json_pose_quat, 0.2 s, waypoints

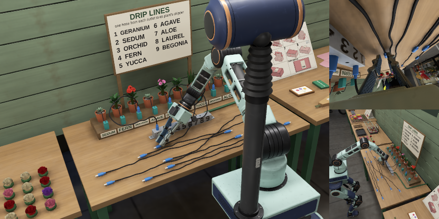R 550 184 29, -12 70 -70, -99 -16 0, 21. Base. Camera -688 583 984, 81 -28 -52, -37 -93 -8
{"arm": {"position": [0.550, 0.184, 0.029], "rotation": [0.249, -0.702, 0.598, 0.295], "gripper": 0.021}, "base": [0.000, 0.000, 0.000]}

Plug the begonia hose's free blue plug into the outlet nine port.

{"arm": {"position": [0.551, 0.184, 0.023], "rotation": [0.250, -0.702, 0.599, 0.293]}}
